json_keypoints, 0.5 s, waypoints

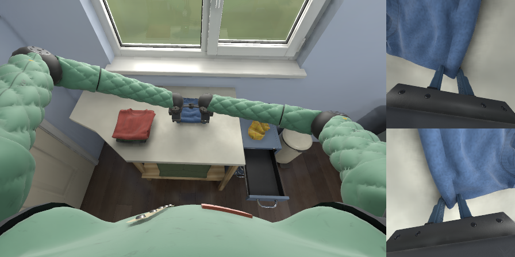R 726 -69 801, 19 0 -98, 98 -3 19, 30. L 730 89 804, 19 0 -98, -98 4 -19, 31. Base. Head 0 57. Camera 136 0 1637, 53 0 -85, 0 -100 0
{"right": {"points": [703.1, -68.5, 919.0, 701.7, -68.2, 796.5, 750.4, -69.9, 806.0]}, "left": {"points": [707.0, 89.1, 922.0, 704.7, 89.5, 799.4, 754.5, 87.7, 808.9]}, "base": [0.0, 0.0, 0.000], "head": [-0.002, 1.001]}

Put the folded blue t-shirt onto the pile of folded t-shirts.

{"right": {"points": [707.4, -68.7, 916.4, 712.3, -68.6, 795.1, 748.1, -69.8, 802.0]}, "left": {"points": [710.4, 89.1, 920.4, 714.9, 89.2, 799.1, 751.1, 87.9, 806.0]}, "head": [0.000, 1.000]}
